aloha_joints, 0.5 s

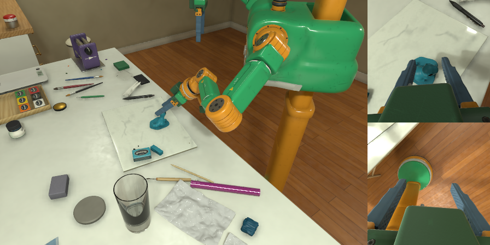R joints 117 42 -85 110 -63 104 -108, 308 -133 258, 0 0 -100, 0 -100 0, 80. L joints 42 54 -75 133 11 -72 71, 405 125 68, 70 -14 -70, -19 -98 0, 45. Torso joints 737. Camera 166 872 630, 16 -76 -63, -98 -20 -1
[0.741, 0.938, -1.310, 2.314, 0.188, -1.253, 1.243, 0.57, 2.047, 0.728, -1.488, 1.911, -1.091, 1.815, -1.883, 1.00, 0.737]

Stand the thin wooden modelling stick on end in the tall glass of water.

[1.055, 1.029, -1.118, 2.239, 1.025, -1.487, 0.894, 0.30, 2.047, 0.727, -1.487, 1.912, -1.090, 1.815, -1.882, 1.00, 0.737]
